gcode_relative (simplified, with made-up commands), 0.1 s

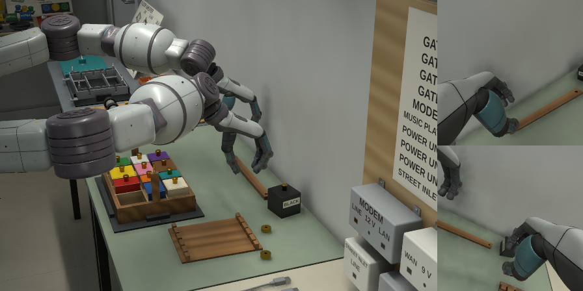R 910 -176 983, 4 0 -100, 99 -15 4, 31, tips 22 33 153, 33 84 154, 9 83 154. L 985 72 984, 0 0 -100, -100 0 0, 41, tips 22 -27 153, 34 -89 154, 9 -88 155. Base. Camera 363 -1605 1708, 29 87 -40, 95 -32 -2

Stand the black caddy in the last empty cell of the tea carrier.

T1 G91 G1 X21.2 Y-9.5 Z-4.2 A-0.1 B-0.5 C-0.3 S30.8
T2 G91 G1 X0.0 Y0.0 Z0.0 A0.0 B0.0 C0.0 S41.1
